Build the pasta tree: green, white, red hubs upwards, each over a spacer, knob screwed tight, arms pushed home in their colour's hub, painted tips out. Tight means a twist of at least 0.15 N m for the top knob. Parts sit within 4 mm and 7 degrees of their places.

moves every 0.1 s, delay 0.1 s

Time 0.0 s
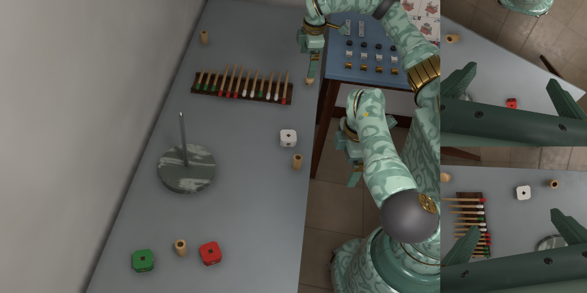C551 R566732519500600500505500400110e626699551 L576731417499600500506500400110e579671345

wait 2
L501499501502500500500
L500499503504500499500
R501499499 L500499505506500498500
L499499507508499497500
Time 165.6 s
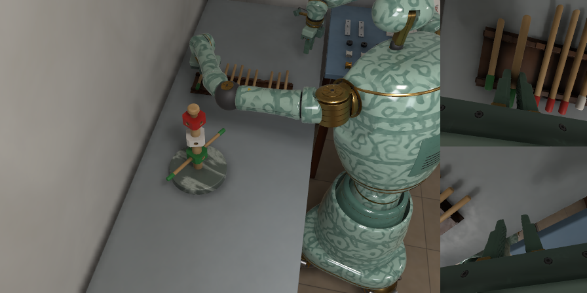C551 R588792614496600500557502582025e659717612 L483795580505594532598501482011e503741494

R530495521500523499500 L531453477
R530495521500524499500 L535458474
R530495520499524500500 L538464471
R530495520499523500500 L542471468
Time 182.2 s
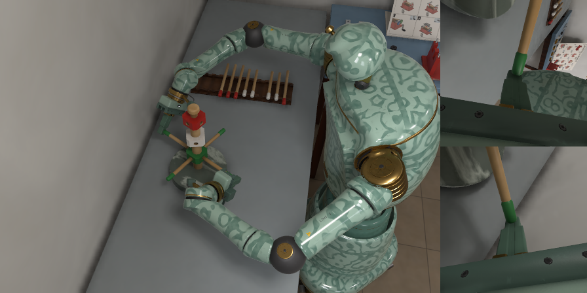C551 R443792500456570444454429447000e527738569 L509791449553551568533414538000e538757369

R512500488 L493498506
R512501487 L492498506
R512501488 L492498506
R512500489 L492498506
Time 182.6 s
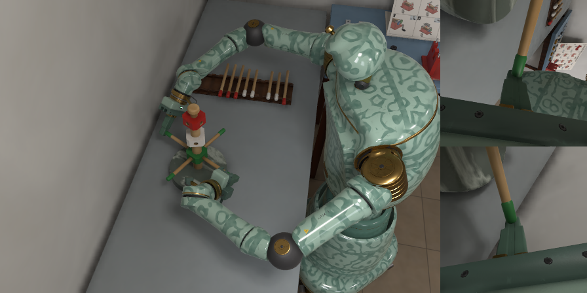C551 R445792499454570445454429447000e527737570 L508791451554550568533414539000e537757371

R510500490 L493499505
R510501488 L495499505
hold
hold
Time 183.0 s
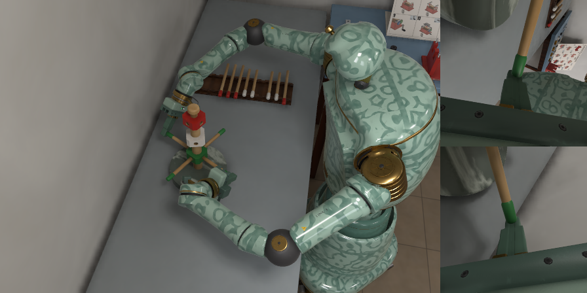C551 R446792498454570446454429447000e527737570 L507791452554551567533414539000e536756373

R505500494 L499498501
R500499500 L502499500
R495496506 L505499498
R491493514500500500525 L507500497500499501525
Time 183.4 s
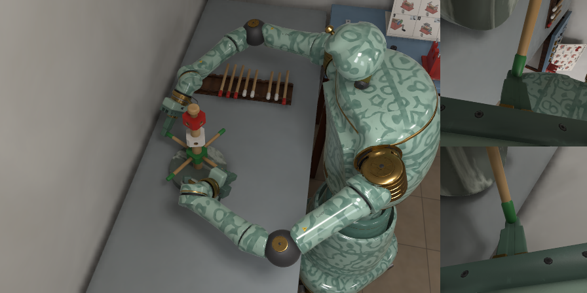C551 R446792498455570445454429447000e527738570 L507791452553551568533414538000e536756372

R486485527500500500500 L511501496500500503500
R481476539 L517501496500500505500
R482471543500500499500 L525502495500500508500
R488469540499502498500 L531504495500500511500
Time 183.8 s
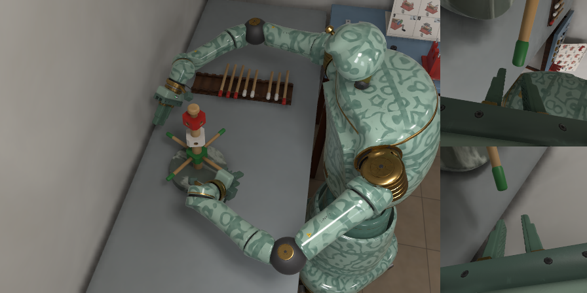C551 R439785510456570445454429447025e528737571 L512791450550553568537415539025e540757367

R506472524498507495500e508480514 L534505496499500513500
R527478506498512490500e516476522 L534505498499501514500
R544483491497517487500 L531504502499502514500
R554486481496520485500 L525502508498502514500
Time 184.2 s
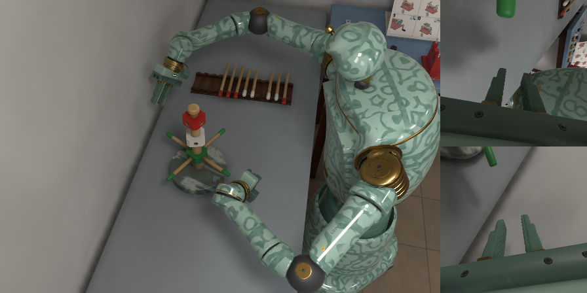C551 R442774520457573447443432454025e532729577 L526794449539563567553425539025e550758356

R558487477496521484500 L516499515497502515500
R559487476496521485500 L509496522497502515500
R560487476496522485500 L501494529498502514500
R559487476496522485500 L495493533497502514500
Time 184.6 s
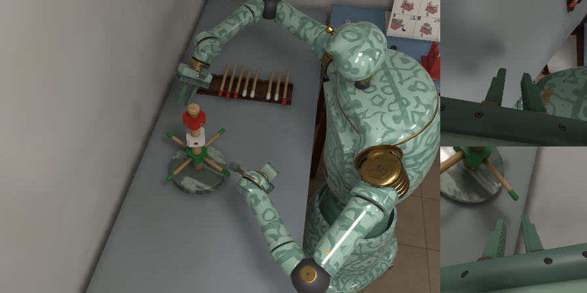C551 R466767511458579455419445481025e540720586 L533794455526573564570440540025e550758355

R558488476497522486500 L493492534497502514500
R553490477497523487500 L492493534497502514500
R533500483497523488500 L489496532496503514500e473488533
R509514490497523488500 L484499530495503514500
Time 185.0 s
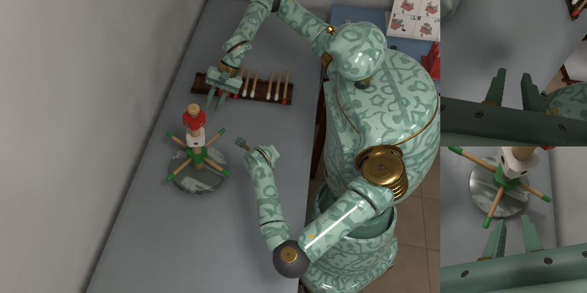C551 R491762500461585464408463514025e542713585 L531791470512579560582458539025e539756367

R482527498496524489500e483507484 L478505527495503513500
R462536504497524490500e481512482 L475508524495503513500
R454541506498524491500 L473511522495503513500
R453542507498524492500 L473512519494503513500
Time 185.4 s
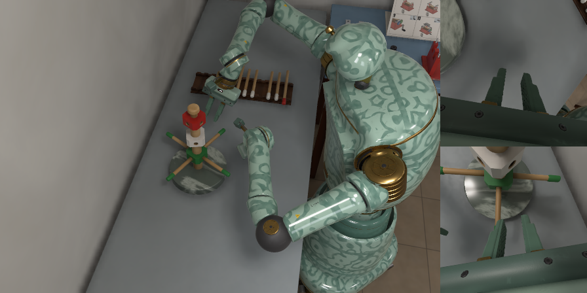C551 R485773499465590473415481549025e534715578 L522792483498585553590479537025e530751382

R454540507498524493500 L476511516495502511500
R457537506498523494500 L481508513496502509500
R468528504499517496500 L487505508497501506500
R480517503499510498500 L492503504498500504500
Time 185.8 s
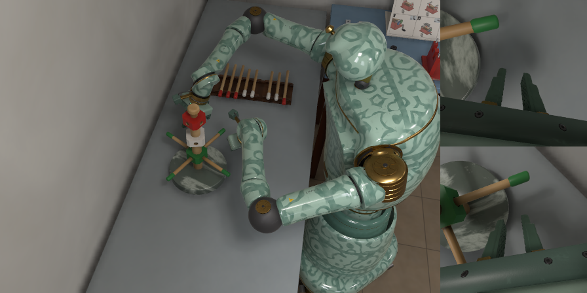C551 R465791502469593483437493577025e525725567 L511797491485587547594497534025e526749393

R491507501499505500500
R497501500 L500500500
hold
hold
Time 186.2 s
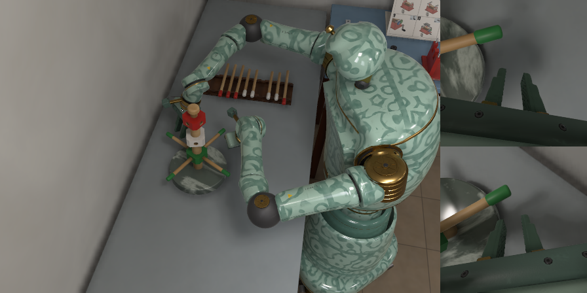C551 R459796503469594485444495583025e523728563 L509798492482588545594501534025e526748395

hold
B499500493
B496500480
B493500465
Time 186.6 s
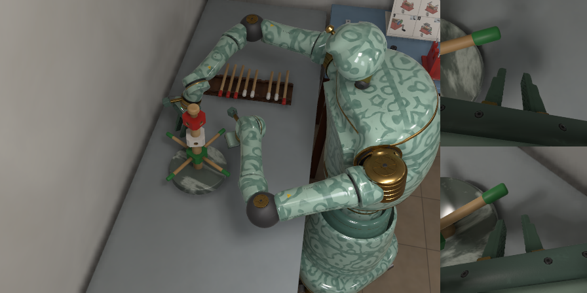C551 R460796506469594486446494584025e524728564 L509798493483587545594501533025e525748396

B491500453
B489500443
B487500435
B486500430
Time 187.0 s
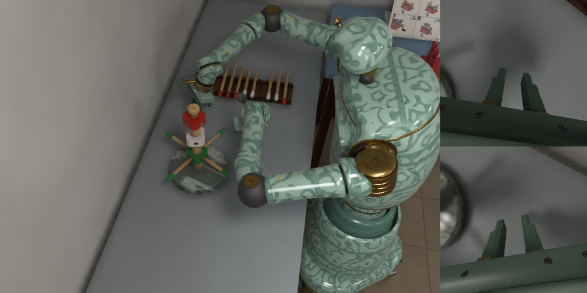C551 R472796531467594491459494591025e542728577 L519798511490588547598501518025e520748411

B486500428
B487500430
B488499436
B489499443
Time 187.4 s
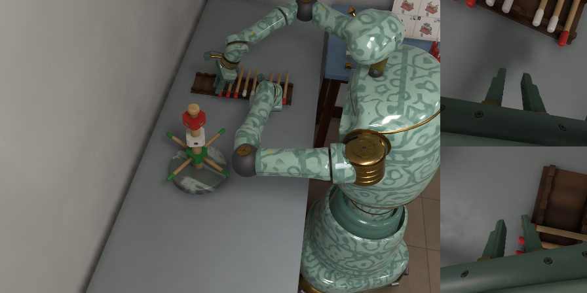C551 R495796563465594498480495598025e573728593 L537798534501588548600501496025e515748435

B491500453
B493500466
B496500480
hold
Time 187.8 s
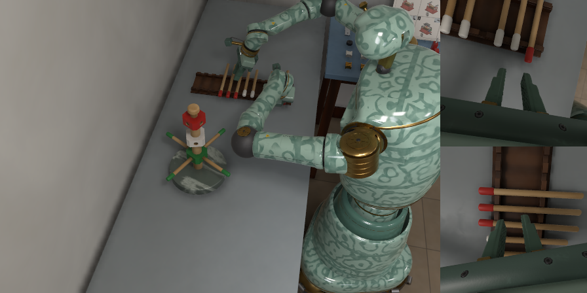C551 R512796580465594503493495600025e596728600 L549798545507588548599501483025e516748452

hold
hold
hold
R501491500499506499500 L499499506
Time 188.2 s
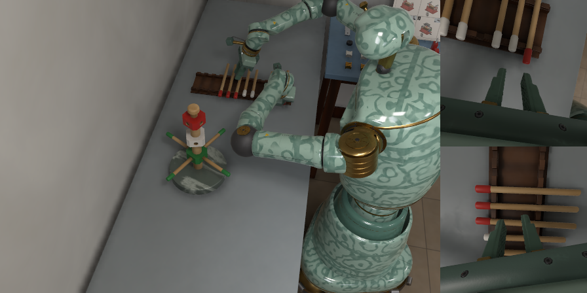C551 R512796580465594503493495600025e598728600 L550798545507588548598501483025e516748454

R501481500498514498500 L497500514
R502465501497525496500 L495499526
R503452501496535495500 L493499537
R503447502496539495500 L491499542
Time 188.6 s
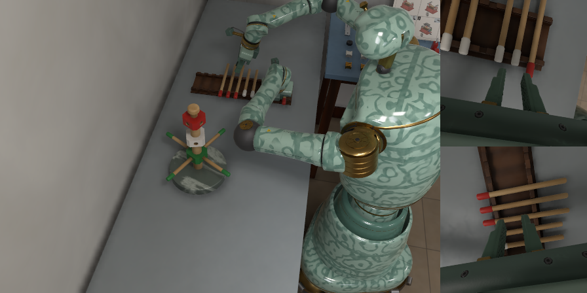C551 R513785581471595508522498598025e597723599 L548798554508588548598501482025e518748459

R502448501497538496500 L491499541
R502460500499529497500 L494498530
R502475500500519498500 L496498518
R501488500500509500500 L498499509
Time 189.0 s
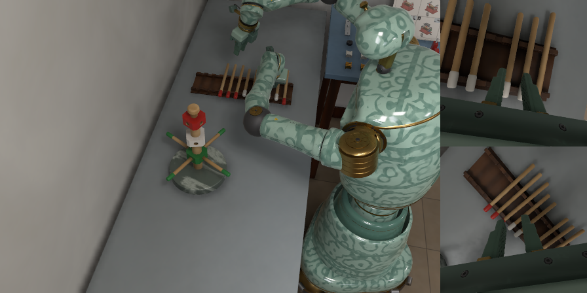C551 R514766581482597516566500575025e593711593 L544798569508588547598501482025e525747472

R500496500500503500500
hold
hold
hold
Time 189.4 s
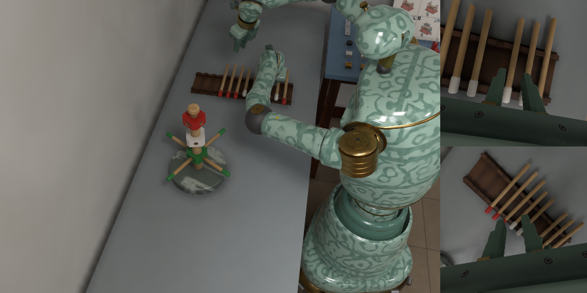C551 R513764581483597517570500571025e592709592 L544798571507588548598501483025e526747474

hold
R501500500
hold
hold
R501499500
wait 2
L500506500
L500514500
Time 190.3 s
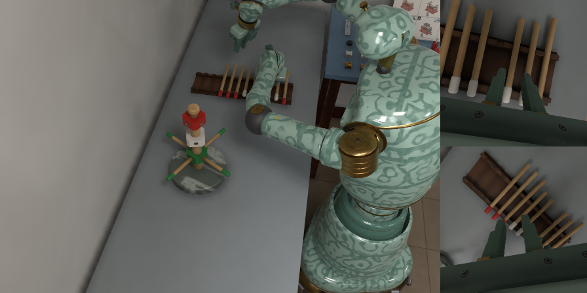C551 R514764582483597517570500572025e592709592 L544798571507588548598501483025e526747474

L500521500
L500523500
L501518500
L501509499
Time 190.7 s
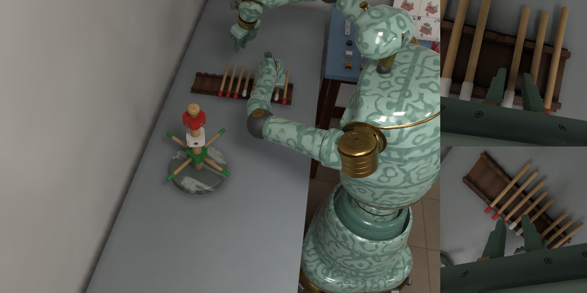C551 R514764582483597517570500572025e592709592 L544808571507588548598501482025e528752474

L501503499
hold
L500500500
L500499500500500500475
hold
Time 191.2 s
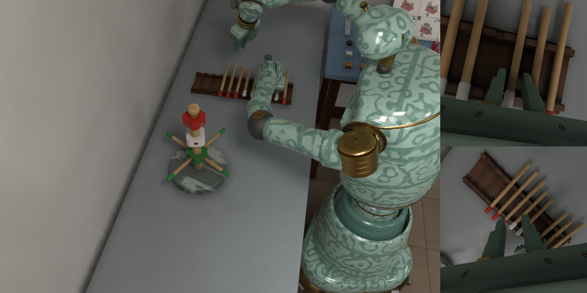C551 R514764582483597517570500572025e592709592 L544809571507588548598501482025e529754474

hold
hold
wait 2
L500496500
L500491499
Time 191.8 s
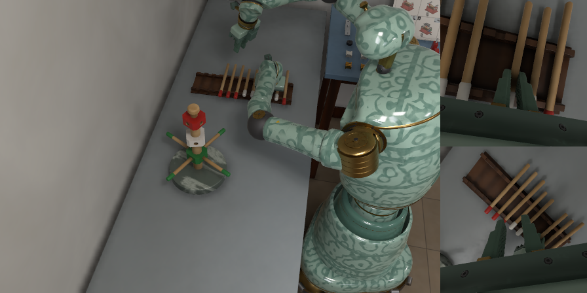C551 R514764582483597517570500572025e592709592 L544809571507588548598501482011e529753474

L500482497
L499474494
L493472483
R501500499 L486474471
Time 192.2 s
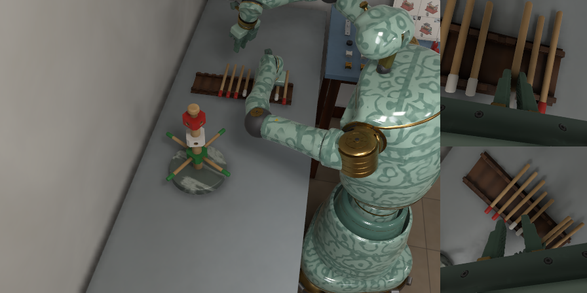C551 R514764582483597517570500572025e592709592 L543800569507587548598502482011e526749473

R503505498500505500500 L481480459
R506513497500511500500 L477486451
R512525495501520499500 L476490448
R517536493502529499500 L476490448
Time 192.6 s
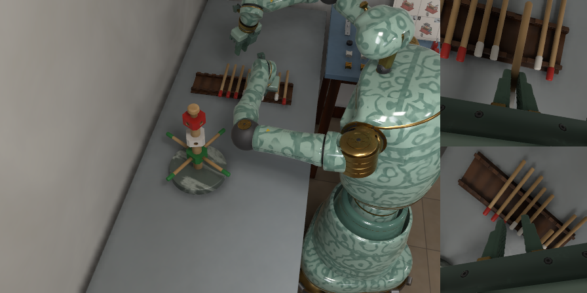C551 R516768581485597519578500563025e592711592 L534792550507587548598502483011e516744456

R520542492503535500500 L476489448
R521545491503538501500 L476489448
R521544492504537502500 L476490447
R519539493505533502500 L476490447
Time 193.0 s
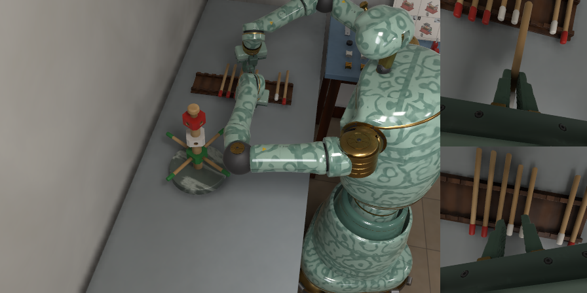C551 R524788577498596527599499513025e589719592 L523787528507587548598502483011e510741432

R514527494504524502500 L477490450
R508516496503514501500 L480491455
R504507498501507500500 L485493467
R502502499500502500500 L490496479
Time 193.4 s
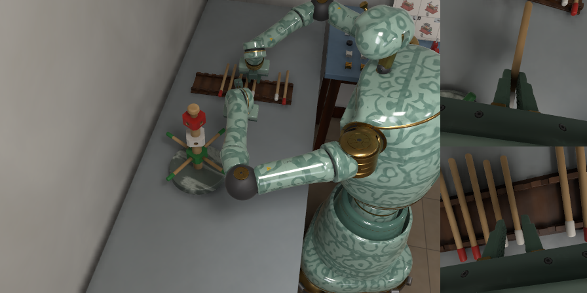C551 R529799575505595532598501482025e587727591 L513783507507587548599501483011e511738410

L496498490
L499499497
hold
hold
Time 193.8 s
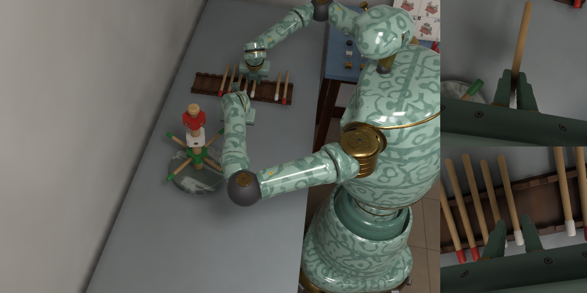C551 R530799575505595532598501481025e587727591 L511783503507588548598501483011e513737405

hold
hold
R501506500
R501514500
R500521500
